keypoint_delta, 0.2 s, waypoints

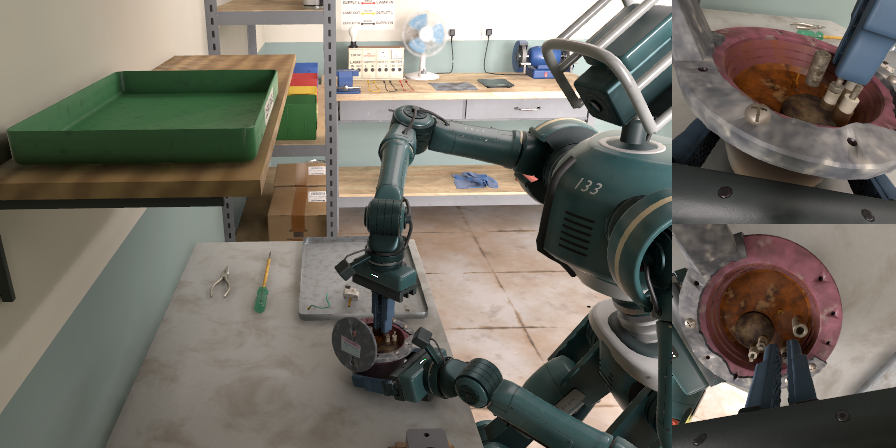R 81 606 956, 0 100 -1, -72 0 70, 8. L 71 679 926, -73 29 61, 64 -2 77, 99. Base. Camera 703, 0 39 92, 100 1 0

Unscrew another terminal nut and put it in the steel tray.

R501500499502500519501500483 L500499500493501492506501507
